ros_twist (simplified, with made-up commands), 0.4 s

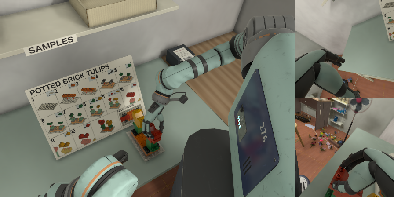R 240 -211 917, -28 30 -91, 76 65 -1, 26, tips 13 19 104, 20 57 105, 5 58 105. L 386 122 1112, 0 0 -100, -100 0 0, 81, tips 13 10 103, 18 -89 104, 3 -90 105. Base. Camera 226 253 1630, 7 -66 -75, -99 -16 4

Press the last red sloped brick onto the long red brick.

right_twist: {linear: {x: 0.001, y: 0.000, z: -0.010}, angular: {x: 0.00, y: 0.00, z: 0.00}}
right_gripper: {position: 0.011}
right_thumb: {thumb_x: 0.000, thumb_y: 0.000, thumb_z: 0.000}
right_index: {index_x: 0.000, index_y: 0.000, index_z: 0.000}
right_middle: {middle_x: 0.000, middle_y: 0.000, middle_z: 0.000}
left_twist: {linear: {x: 0.000, y: 0.000, z: 0.000}, angular: {x: 0.00, y: 0.00, z: 0.00}}
left_gripper: {position: 0.081}
left_thumb: {thumb_x: 0.000, thumb_y: 0.000, thumb_z: 0.000}
left_index: {index_x: 0.000, index_y: 0.000, index_z: 0.000}
left_middle: {middle_x: 0.000, middle_y: 0.000, middle_z: 0.000}
cmd_vel: {linear: {x: 0.000, y: 0.000}, angular: {z: 0.000}}
